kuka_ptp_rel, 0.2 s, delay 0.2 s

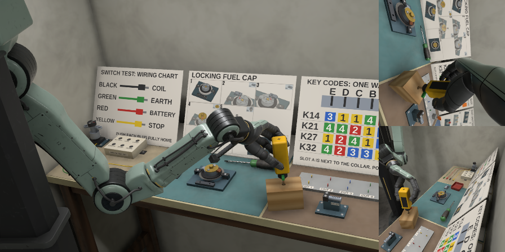R joints 75 18 102 30 -76 -88, 336 -583 166, 4 -64 -77, 100 6 0, 56, tips 20 19 148, 27 94 150, 5 94 150, -16 94 145. Torso joints 705. Camera -899 -640 949, 86 21 -46, 15 -98 -16

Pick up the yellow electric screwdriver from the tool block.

GRIP(22.9)
SET_thumb({thumb_x 0.0, thumb_y 5.6, thumb_z 0.1})
SET_index({index_x 0.0, index_y -7.0, index_z 0.1})
SET_middle({middle_x 0.0, middle_y -6.9, middle_z 0.1})
SET_ring({ring_x 0.0, ring_y -7.2, ring_z 0.0})
